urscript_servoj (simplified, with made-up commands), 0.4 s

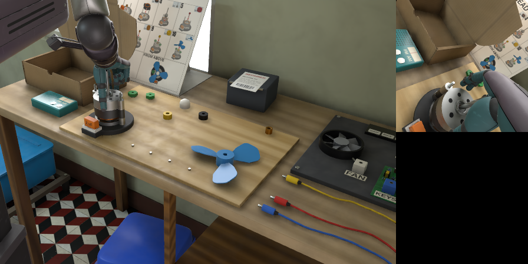R joints -6 79 -12 109 -16 -48 14, 475 -2 89, 2 0 -100, 99 15 2, 92, tips 15 -7 124, 24 100 125, 6 100 125, -10 41 61, -22 39 55. Torso joints 933. Base. Camera -455 -411 583, 84 16 -51, 20 -98 3
servoj([-0.1054, 1.3832, -0.2030, 1.8979, -0.2855, -0.8365, 0.2507])
rq_move(11)
set_thumb([0.015, -0.007, 0.124])
set_index([0.024, 0.100, 0.125])
set_middle([0.006, 0.100, 0.125])
set_ring([-0.010, 0.041, 0.061])
set_little([-0.022, 0.039, 0.055])
set_torso([0.933])
set_base([0.000, 0.000, 0.0000])

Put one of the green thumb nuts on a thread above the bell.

servoj([-0.1047, 1.2553, -0.2108, 1.9918, -0.3199, -0.8060, 0.2601])
rq_move(15)
set_thumb([0.015, -0.006, 0.124])
set_ring([-0.010, 0.041, 0.065])
set_little([-0.021, 0.039, 0.059])
set_base([0.000, 0.000, 0.0002])
